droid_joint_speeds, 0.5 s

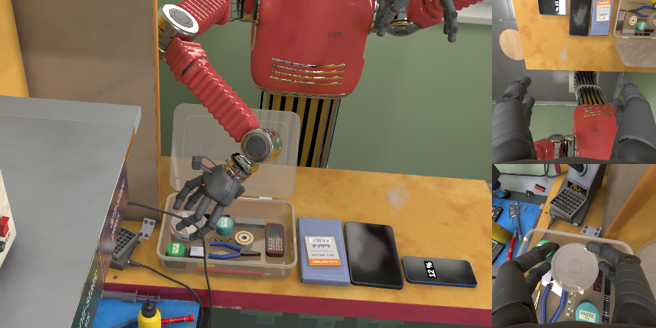R joints 106 22 -122 79 -106 92 46, 638 -285 75, 18 -64 -75, -97 -22 -4, 48, tips 18 -38 146, 18 26 145, -18 49 147, -18 -47 146. L joints 144 35 -97 91 -49 109 -29, 418 169 454, 0 0 -100, 0 -100 0, 126, tips 18 74 147, 18 -74 147, -18 -74 147, -18 74 147. Torso joints 369. Camera 1526 -194 933, -79 3 -62, -3 100 8

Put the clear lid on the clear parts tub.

[0.03, 0.00, -0.04, -0.03, 0.04, -0.05, -0.03, 0.62, 0.000, 0.000, 0.000, 0.000, 0.000, 0.000, 0.000, 0.000, 0.000, 0.000, 0.000, 0.000, 0.00, 0.00, 0.00, -0.01, 0.00, 0.01, 0.00, 0.00, 0.000, 0.000, 0.000, 0.000, 0.000, 0.000, 0.000, 0.000, 0.000, 0.000, 0.000, 0.000, -0.003]
